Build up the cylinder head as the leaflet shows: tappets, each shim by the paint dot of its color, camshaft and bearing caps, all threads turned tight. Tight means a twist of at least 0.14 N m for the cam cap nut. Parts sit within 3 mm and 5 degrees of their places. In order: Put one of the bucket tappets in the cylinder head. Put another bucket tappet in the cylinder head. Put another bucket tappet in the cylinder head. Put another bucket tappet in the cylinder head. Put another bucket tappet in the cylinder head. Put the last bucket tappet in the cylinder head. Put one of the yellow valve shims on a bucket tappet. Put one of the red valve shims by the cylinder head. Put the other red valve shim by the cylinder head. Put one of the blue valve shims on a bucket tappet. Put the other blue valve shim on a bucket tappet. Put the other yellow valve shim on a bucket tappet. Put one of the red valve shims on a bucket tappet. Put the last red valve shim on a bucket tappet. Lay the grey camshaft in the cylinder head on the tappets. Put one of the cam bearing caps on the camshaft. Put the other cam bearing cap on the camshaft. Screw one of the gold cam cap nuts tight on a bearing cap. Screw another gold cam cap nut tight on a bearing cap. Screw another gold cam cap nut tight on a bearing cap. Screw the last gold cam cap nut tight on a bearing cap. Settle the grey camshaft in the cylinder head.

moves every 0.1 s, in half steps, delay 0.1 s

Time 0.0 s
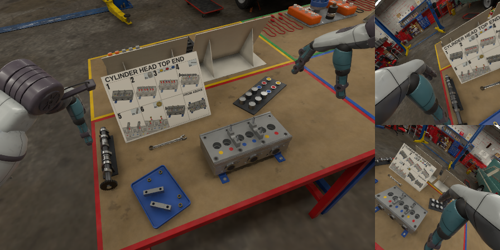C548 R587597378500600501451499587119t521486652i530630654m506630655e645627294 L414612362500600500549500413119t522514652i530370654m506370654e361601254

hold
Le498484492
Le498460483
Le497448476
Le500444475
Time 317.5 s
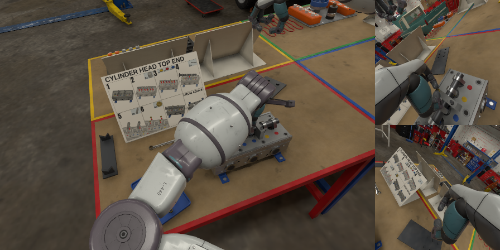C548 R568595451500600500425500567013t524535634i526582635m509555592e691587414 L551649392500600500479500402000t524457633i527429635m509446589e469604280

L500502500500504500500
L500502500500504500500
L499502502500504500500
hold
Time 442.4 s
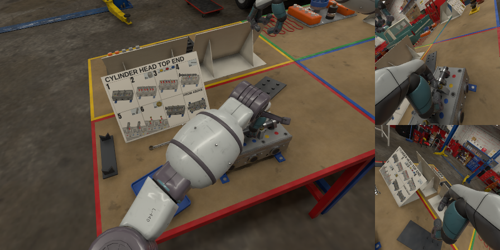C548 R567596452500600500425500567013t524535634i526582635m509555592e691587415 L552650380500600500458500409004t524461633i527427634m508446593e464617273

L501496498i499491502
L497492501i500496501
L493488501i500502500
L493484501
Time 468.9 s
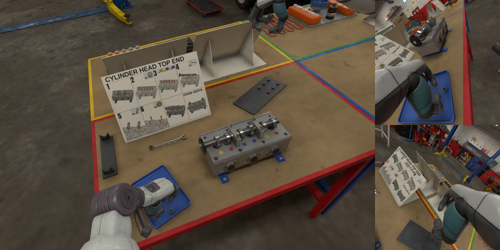C548 R568596452500600500426500567013t524535634i526582635m509555592e691587415 L469681326500600500440500420010t524463633i526420635m509445593e468634197

hold
hold
L500502500
L504504497500502500500
L507504495500504500500
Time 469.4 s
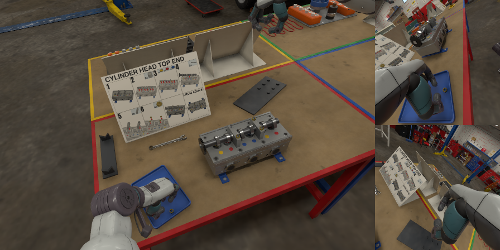C548 R568596452500600500426500567013t524535634i526582635m509555592e691587415 L469681326499600500440500420010t524463633i526420635m509445593e468634197

L510504494500506500500
L509506496500506500500
L509506496500504500500
L507506495500504500500
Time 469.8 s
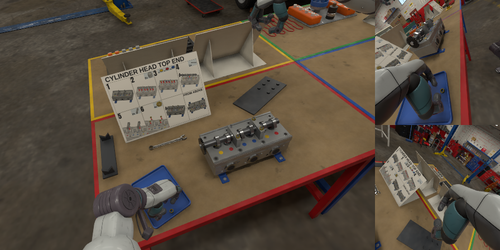C548 R568596452500600500426500567013t524535634i526582635m509555592e691587415 L471682325499600500437500422010t524463633i526420635m509445593e468634197

L506508497500506500500
L504510497
L504510497498504499500
L504510497498504499500
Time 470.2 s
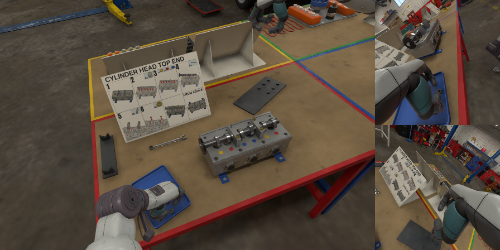C548 R568596452500600500426500567013t524535634i526582635m509555592e691587415 L472684324499600500435500424010t524463633i526420635m509445593e468635196

L500510500
L500508500
L500506500
L500504500
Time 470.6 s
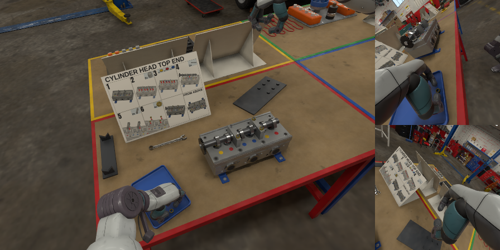C548 R568596452500600500426500567013t524535634i526582635m509555592e691587415 L472686324500600499434499425010t524463633i526420635m509445593e468635197

L500504500
L500506500
L500500500
hold
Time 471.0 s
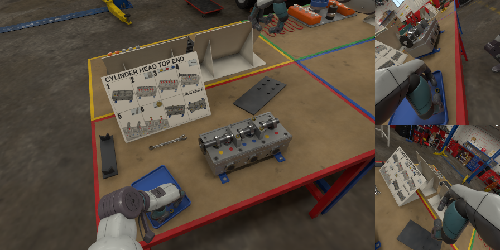C548 R568596452500600500426500567013t524535634i526582635m509555592e691587415 L472687324500600500434499425010t524463633i526420634m509445593e468635197

Li500500501
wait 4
L500502500
hold
hold
Lt500497500i500503500
Lt500495500i500505500
hold
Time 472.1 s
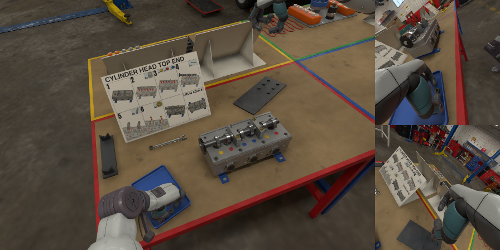C548 R568596452500600500426500567013t524535634i526582635m509555592e691587415 L472686324500600499434499425008t524462633i526422635m509445593e468635197

Li500505500
Lt500498500i500505500
Lt500498500
Lt500497500i500504500
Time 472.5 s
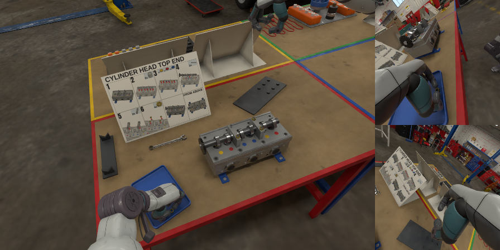C548 R568596452500600500426500567013t524535634i526582635m509555592e691587415 L472686324500600499434499425002t524458633i527427635m509445593e468635197

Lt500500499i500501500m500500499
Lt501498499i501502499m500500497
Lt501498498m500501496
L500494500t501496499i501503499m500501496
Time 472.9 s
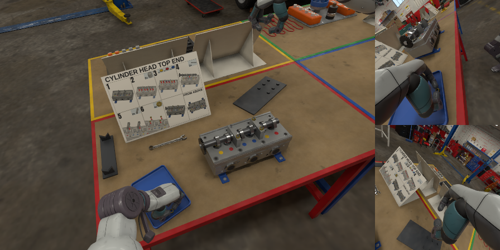C548 R568596452500600500426500567013t524535634i526582635m509555592e691587415 L472686324500600499434499425000t524458633i527429635m509445592e468635197

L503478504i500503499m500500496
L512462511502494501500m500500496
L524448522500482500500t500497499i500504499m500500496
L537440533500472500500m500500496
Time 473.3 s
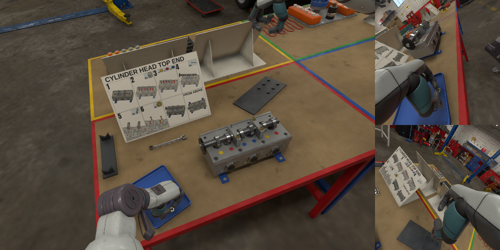C548 R568596452500600500426500567013t524535634i526582635m509555592e691587415 L473682325499600500435500424000t524457633i527430635m509446587e468635197

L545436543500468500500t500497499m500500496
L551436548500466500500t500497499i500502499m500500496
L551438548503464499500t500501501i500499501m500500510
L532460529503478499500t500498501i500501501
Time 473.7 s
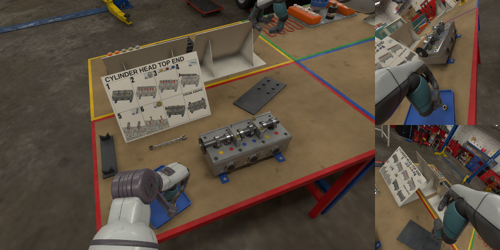C548 R568596452500600500426500567013t524535634i526582635m509555592e691587415 L483668334500600499454499411000t524453632i528434634m509446582e466633202

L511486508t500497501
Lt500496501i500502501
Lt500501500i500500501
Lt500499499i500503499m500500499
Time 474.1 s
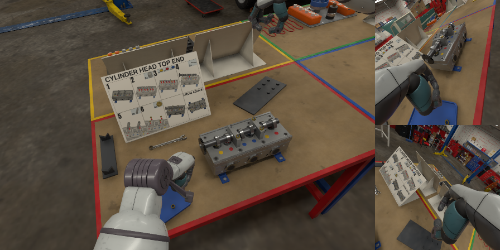C548 R568596452500600500426500567013t524535634i526582635m509555592e691587415 L487663337500600500463500407000t524451633i528434636m509446593e465633205

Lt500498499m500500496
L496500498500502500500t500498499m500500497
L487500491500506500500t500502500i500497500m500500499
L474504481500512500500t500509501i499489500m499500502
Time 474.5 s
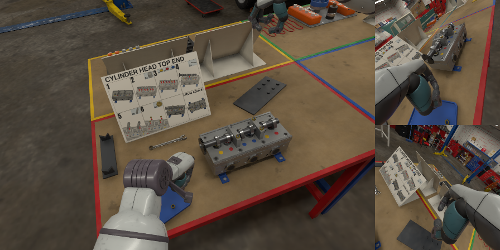C548 R568596452500600500426500567013t524535634i526582635m509555592e691587415 L487663337500600500463500407000t524451633i528435636m509446590e466633204

L463518476500520500500t500512502i498486500m499500503
L458532473500524500500t500510500
L460536474500524500500i499494500
L461534475498522499500
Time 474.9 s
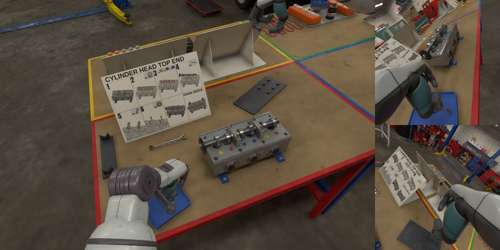C548 R568596452500600500426500567013t524535634i526582635m509555592e691587415 L478668332500600501449501414009t524463634i526421636m508446593e467634200

L461534475498522499500
L466538479500520500500
L478546486499516502500
L490546493499510502500
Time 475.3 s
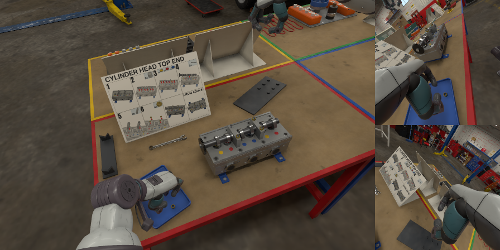C548 R568596452500600500426500567013t524535634i526582635m509555592e691587415 L471676327500600501436501423011t524464633i526420635m508446593e467636199

L496528498
hold
hold
hold
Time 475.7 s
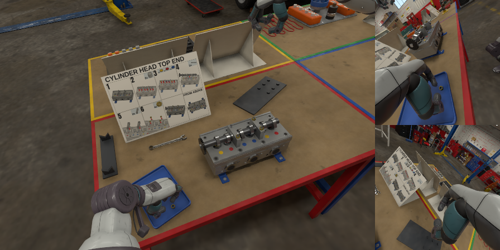C548 R568596452500600500426500567013t524535634i526582635m509555592e691587415 L470681326500600501433500425011t524464633i526420635m508446593e468637199

L500500500498502499500
L499500502498498499500
L501500507500490500500
L502500513500484500500
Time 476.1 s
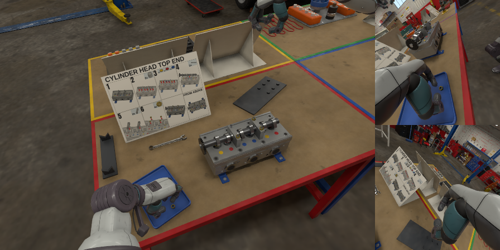C548 R568596452500600500426500567013t524535634i526582635m509555592e691587415 L470681326500600500434500425011t524464633i526420635m508446593e467637200

L501500514500480500500e501492494
L501498512500482500500
L502498505502490501500
hold
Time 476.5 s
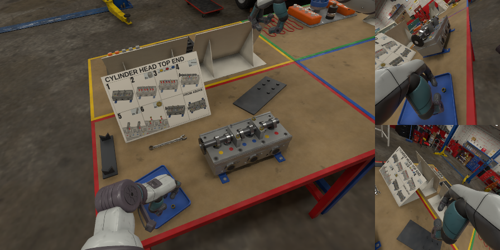C548 R568596452500600500426500567013t524535634i526582635m509555592e691587415 L470681329500600500444500417011t524464633i526420635m508446593e468636199

hold
hold
L503502499
L505506498
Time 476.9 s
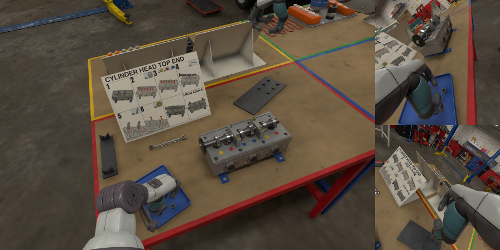C548 R568596452500600500426500567013t524535634i526582635m509555592e691587415 L470681329500600500445500416011t524464633i526420635m508446593e468636199

L507506495
L507506495
L507508495
L509510496
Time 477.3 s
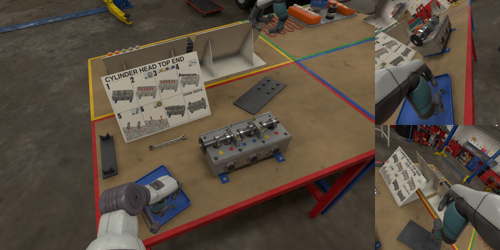C548 R568596452500600500426500567013t524535634i526582635m509555592e691587415 L472682328500600500445500416011t524464633i526420635m508446593e468636198

L506510497
L504510497
L501510498
L500510500
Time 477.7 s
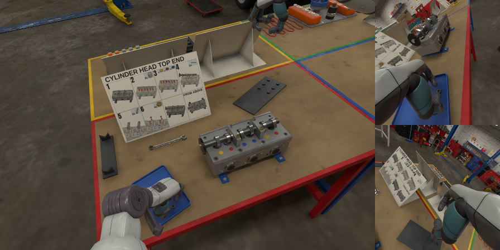C548 R568596452500600500426500567013t524535634i526582635m509555592e691587415 L473684328500600500445500416011t524464633i526420635m508446593e469636197

L500508500
L500506500
L500504500
L500504500
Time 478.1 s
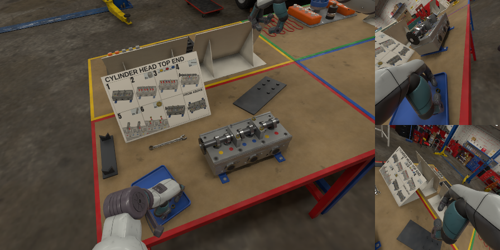C548 R568596452500600500426500567013t524535634i526582635m509555592e691587415 L473686328500600500445500416011t524464633i526420635m508446593e469636196

L500506500
L500508500
L500500500
hold
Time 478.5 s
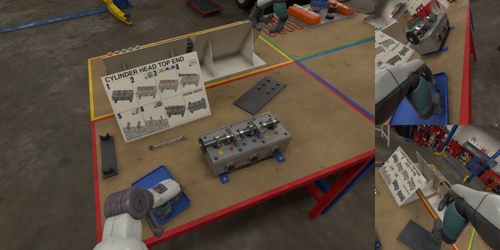C548 R568596452500600500426500567013t524535634i526582635m509555592e691587415 L473687328500600501445500416010t524464633i526420635m508446593e469636196

hold
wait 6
Lt500496500i500503500
Lt500494500i501505500
Lt500495500
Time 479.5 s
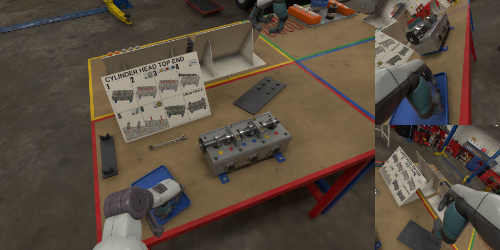C548 R568596452500600500426500567013t524535634i526582635m509555592e691587415 L473686328500600500445500416008t524462633i526421635m508446593e469636196

Li501505500
Lt500499500i500505500
Lt500498500i500505500
Lt500497500i500505500
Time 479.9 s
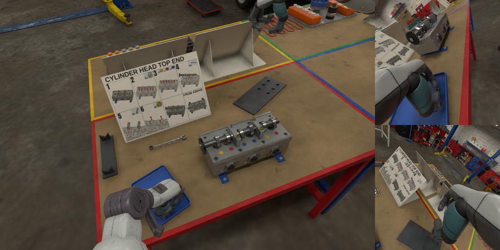C548 R568596452500600500426500567013t524535634i526582635m509555592e691587415 L473686328500600500445500416001t524458633i527427635m508446593e469636196

Lt500501500i500501500
L498502499t500499499i500501499m500500499
Lt500498498i500502498m501501496
L500492500t501496498i501503498
